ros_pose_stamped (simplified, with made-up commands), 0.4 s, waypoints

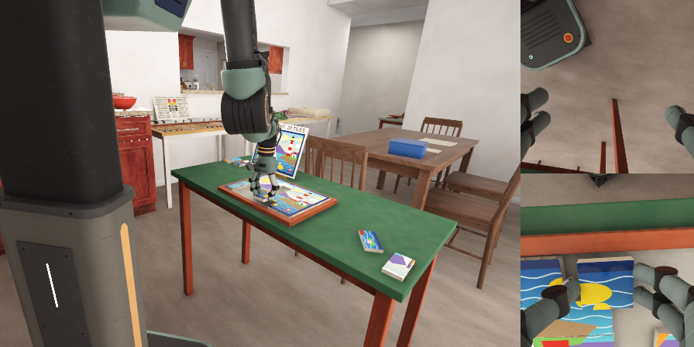R 395 -283 46, 0 0 -100, 60 80 0, 44, tips 0 -31 145, 12 30 147, -12 30 147. L 291 276 185, 0 0 -100, 47 88 0, 103, tips 0 61 145, 12 -59 147, -12 -59 147. Base. Camera -488 -393 422, 94 13 -32, 16 -99 5
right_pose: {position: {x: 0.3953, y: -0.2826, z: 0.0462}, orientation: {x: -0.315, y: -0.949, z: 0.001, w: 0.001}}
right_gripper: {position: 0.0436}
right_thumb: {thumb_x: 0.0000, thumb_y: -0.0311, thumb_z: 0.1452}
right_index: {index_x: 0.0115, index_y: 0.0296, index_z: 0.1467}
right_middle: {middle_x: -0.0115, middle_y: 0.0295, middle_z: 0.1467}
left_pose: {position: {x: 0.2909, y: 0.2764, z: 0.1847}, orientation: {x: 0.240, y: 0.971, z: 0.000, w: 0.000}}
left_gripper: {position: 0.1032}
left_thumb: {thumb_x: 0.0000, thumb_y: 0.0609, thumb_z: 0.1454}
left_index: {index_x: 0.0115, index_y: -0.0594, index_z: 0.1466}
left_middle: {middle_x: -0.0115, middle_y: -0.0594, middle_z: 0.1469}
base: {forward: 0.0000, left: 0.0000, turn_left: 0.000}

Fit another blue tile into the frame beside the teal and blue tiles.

right_pose: {position: {x: 0.3966, y: -0.2830, z: 0.0361}, orientation: {x: -0.315, y: -0.949, z: -0.010, w: -0.006}}
right_gripper: {position: 0.0287}
right_thumb: {thumb_x: 0.0000, thumb_y: -0.0220, thumb_z: 0.1429}
right_index: {index_x: 0.0115, index_y: 0.0226, index_z: 0.1455}
right_middle: {middle_x: -0.0115, middle_y: 0.0226, middle_z: 0.1448}
left_pose: {position: {x: 0.2908, y: 0.2765, z: 0.1847}, orientation: {x: 0.240, y: 0.971, z: 0.000, w: 0.001}}
left_gripper: {position: 0.1036}
left_thumb: {thumb_x: 0.0000, thumb_y: 0.0609, thumb_z: 0.1453}
left_index: {index_x: 0.0115, index_y: -0.0597, index_z: 0.1466}
left_middle: {middle_x: -0.0115, middle_y: -0.0597, middle_z: 0.1469}
base: {forward: 0.0001, left: -0.0001, turn_left: 0.000}
